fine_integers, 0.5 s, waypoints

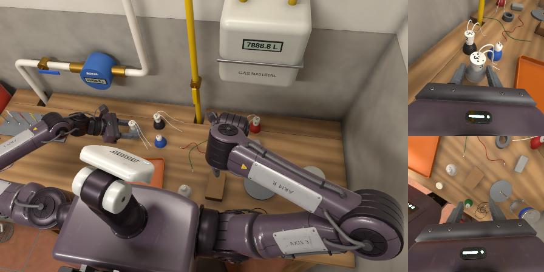R 272 -186 1009, 4 4 -100, 68 -73 0, 59. L 467 190 826, 37 -72 -58, -89 -46 0, 48. Camera -97 -211 1756, 52 12 -85, 16 -99 -4
27199,-18593,100931,-29071,-11378,-836,5883,46740,19048,82631,20795,-12679,10734,4808

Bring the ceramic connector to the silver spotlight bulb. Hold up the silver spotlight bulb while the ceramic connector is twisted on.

27185,-18588,100939,-29085,-11375,-841,5883,47643,21360,79724,21159,-12266,10914,3820
